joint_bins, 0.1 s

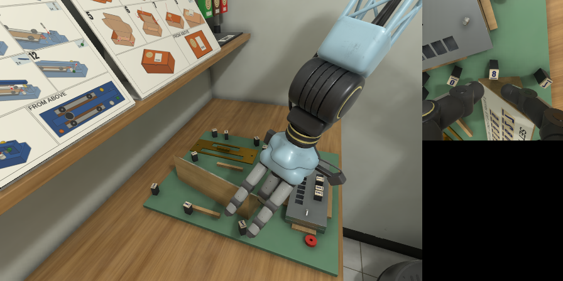R joints -2 46 22 105 -54 29 -4, 741 195 92, 23 -5 -97, 38 93 4, 21, tips 0 -23 175, 30 124 157, 0 21 178, -30 124 157. Torso joints 626. Camera 696 590 511, 37 -74 -56, -91 -40 -8

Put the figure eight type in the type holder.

127 129 127 127 127 128 129 35 128 128 128 128 128 128 128 128 128 128 128 128 128
